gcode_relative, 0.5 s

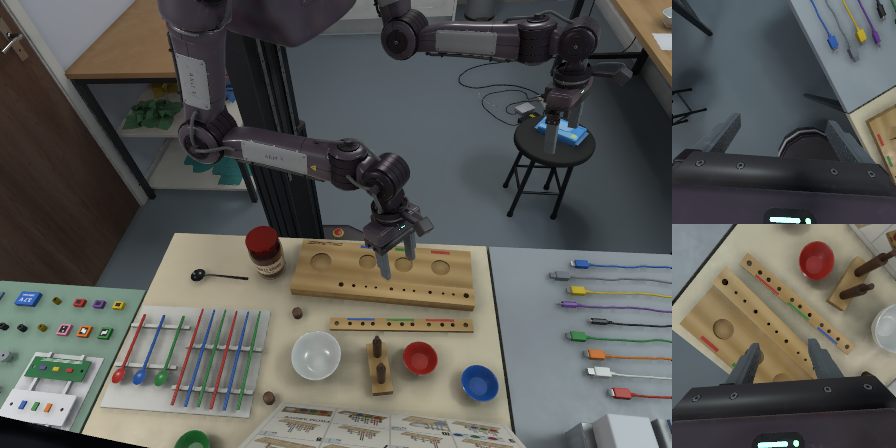R 416 -221 135, 21 -11 -97, -25 -97 6, 61. L 584 222 214, 19 -7 -98, -16 -99 4, 110. Base. Camera 623 -640 831, -41 49 -77, 82 57 -9

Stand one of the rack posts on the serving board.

T1 G91 G1 X2.1 Y-62.7 Z-8.3 A-3.8 B-14.1 C-14.0 S40.3
